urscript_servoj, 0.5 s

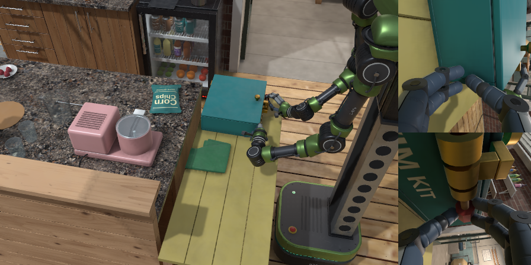R joints -33 -24 83 -64 -57 106, 392 -273 76, 80 -59 6, -4 4 100, 16, tips 0 -16 145, 12 18 147, -12 15 146. L joints -2 2 61 94 -92 48, 437 -14 70, 14 -82 -56, -22 -58 79, 2, tips 0 10 145, 12 -9 147, -12 -9 146. Torso joints 760. Base. Camera 444 1386 1472, 14 -68 -72, -98 -19 -1
servoj([-0.5742, -0.4235, 1.4466, -1.1211, -0.9871, 1.8571]) # right
rq_move(224) # right
set_thumb([0.000, -0.016, 0.145]) # right
set_index([0.012, 0.018, 0.147]) # right
set_middle([-0.012, 0.015, 0.146]) # right
servoj([-0.0348, 0.0385, 1.0583, 1.6427, -1.6033, 0.8312]) # left
rq_move(251) # left
set_thumb([0.000, 0.010, 0.145]) # left
set_index([0.012, -0.009, 0.147]) # left
set_middle([-0.012, -0.009, 0.146]) # left
set_torso([0.760])
set_base([0.000, 0.000, 0.0000])

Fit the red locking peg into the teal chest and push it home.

servoj([-0.6184, -0.4123, 1.4400, -1.1100, -1.0183, 1.8705]) # right
rq_move(254) # right
set_thumb([0.000, 0.008, 0.133]) # right
set_index([0.012, -0.008, 0.133]) # right
set_middle([-0.012, -0.003, 0.139]) # right
servoj([-0.0475, 0.0388, 1.0564, 1.6510, -1.5940, 0.8288]) # left
rq_move(217) # left
set_thumb([0.000, 0.027, 0.149]) # left
set_middle([-0.012, -0.009, 0.147]) # left
set_base([0.000, 0.000, 0.0005])
